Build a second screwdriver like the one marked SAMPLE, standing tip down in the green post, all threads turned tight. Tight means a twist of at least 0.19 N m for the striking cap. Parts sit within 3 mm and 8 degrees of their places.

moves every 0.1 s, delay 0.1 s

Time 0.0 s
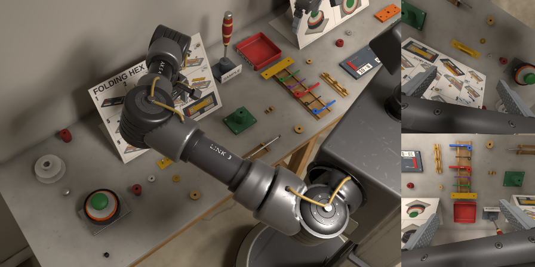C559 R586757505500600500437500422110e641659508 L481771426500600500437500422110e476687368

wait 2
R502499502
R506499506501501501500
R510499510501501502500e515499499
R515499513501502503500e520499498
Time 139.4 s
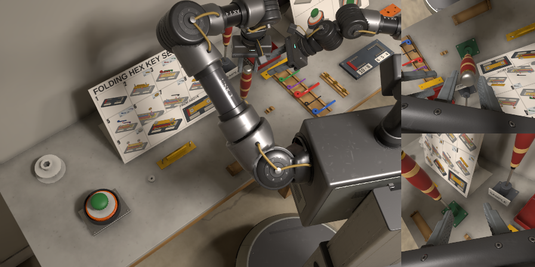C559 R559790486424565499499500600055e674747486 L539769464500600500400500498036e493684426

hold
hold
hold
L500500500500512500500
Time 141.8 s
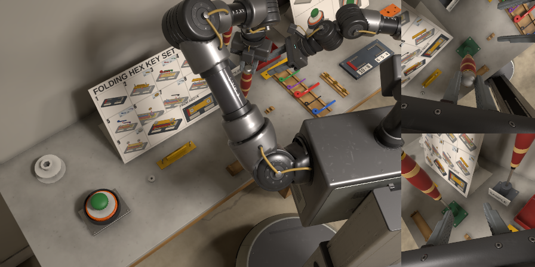C559 R559789486424565499499500600055e674747486 L539769464500600500590500457025e497677422

L500503500500557500500
L500503500500557501500e499503503
L500503500500556501500
L500503500500556500500
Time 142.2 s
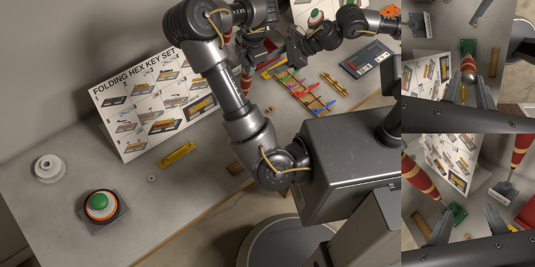C559 R559790486424565499499500600055e674747486 L539769464500600500534500406026e498676422

L500503500500556500500
L500503500500556500500
L500503500500556500500e505496499
L500503500500557500500
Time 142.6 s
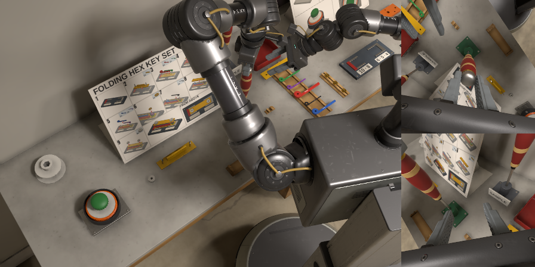C559 R559790486424565499499500600055e674747486 L539769464500600500458500409025e498676422

L500503500500557500500
L500503500500545500500
L500503500500524500500
hold
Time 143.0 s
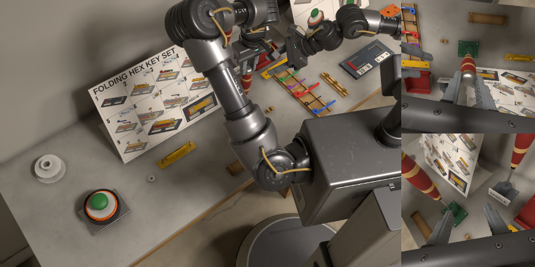C559 R559790486424565499499500600055e674747486 L539769464500600500410500456025e499674421

hold
hold
L500503500500500500510
hold
hold
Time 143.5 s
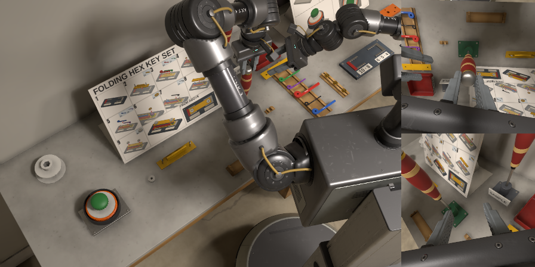C559 R559790486424565499499500600055e674747486 L539769464500600500409500458026e499674421

L500500500500499500500
L500499500500487500500
L500499500500465500500e500500500
L500500500500448500500
